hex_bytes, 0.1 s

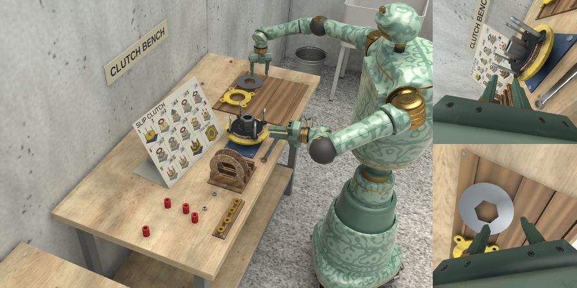R 215 1201 2057, 0 100 -1, 99 0 16, 66. L 223 1146 1484, -93 14 35, 20 97 15, 30. Base. Camera 1273, 0 63 78, 100 1 0

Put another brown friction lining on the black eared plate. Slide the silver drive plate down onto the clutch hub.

84580F81D7F37F782D67279A7C781C7B17A5739B91800800800
